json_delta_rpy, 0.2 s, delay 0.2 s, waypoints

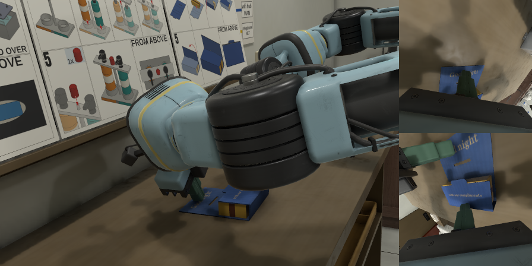R 495 56 46, -10 56 -82, -4 -83 -56, 0. L 609 79 18, 0 -55 -83, 1 -83 55, 0. Base. Camera 241 800 353, 43 -87 -26, -90 -42 -7

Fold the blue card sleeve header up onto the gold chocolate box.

{"right": {"position": {"x": 1.1, "y": -0.4, "z": -2.9}, "rotation": {"roll": -0.3, "pitch": 0.1, "yaw": 0.0}}, "left": {"position": {"x": 22.6, "y": 0.5, "z": 3.9}, "rotation": {"roll": 0.0, "pitch": 0.0, "yaw": -0.1}}, "base": {"forward": 0.0, "left": -0.2, "turn_left": 0.0}}
